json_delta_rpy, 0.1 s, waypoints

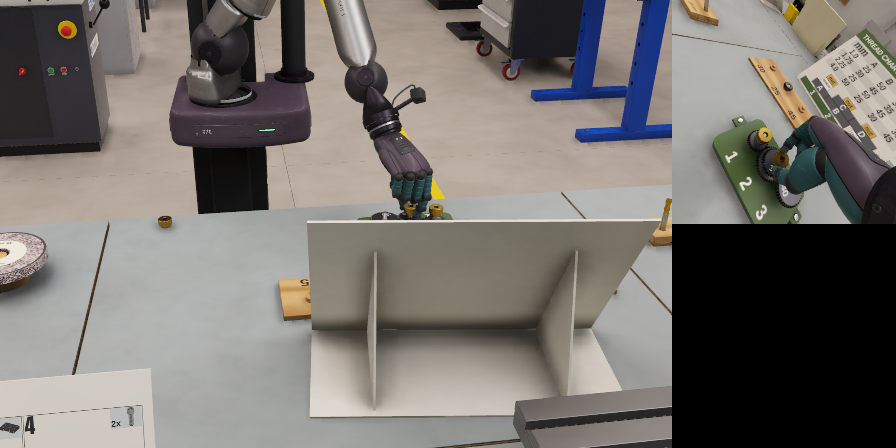R 401 339 63, 1 1 -100, 85 52 1, 10, tips 15 29 124, 15 63 125, 7 45 63, -10 43 56, -22 42 51. Base. Camera 1657 86 699, -88 8 -47, 9 100 0

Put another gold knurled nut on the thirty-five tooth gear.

{"arm": {"position": {"x": 0.4, "y": -0.2, "z": -0.9}, "rotation": {"roll": -0.1, "pitch": 0.0, "yaw": 0.0}, "grip": 0.17, "thumb": {"thumb_x": -2.0, "thumb_y": -5.0, "thumb_z": 0.0}, "index": {"index_x": 1.0, "index_y": 5.0, "index_z": 0.0}, "middle": {"middle_x": 0.0, "middle_y": 0.0, "middle_z": 3.0}, "ring": {"ring_x": 0.0, "ring_y": -1.0, "ring_z": 1.8}, "little": {"little_x": 0.8, "little_y": -1.0, "little_z": 1.1}}, "base": {"forward": -0.3, "left": -0.3, "turn_left": 0.0}}
